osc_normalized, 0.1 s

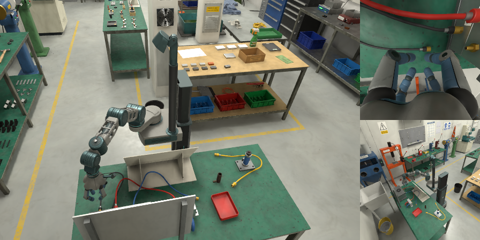R 436 590 113, 7 10 -99, 72 68 12, 37, tips 0 -28 158, 28 0 158, 0 28 158, -28 0 158. Base. Camera 194 1364 1271, -19 -73 -66, -98 22 4

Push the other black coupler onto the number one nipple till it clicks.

[0.017, -0.003, -0.059, -0.014, 0.024, 0.000, 0.54, 0.000, 0.000, 0.000, 0.000, 0.000, 0.000, 0.000, 0.000, 0.000, 0.000, 0.000, 0.000, 0.000, 0.000, 0.000]
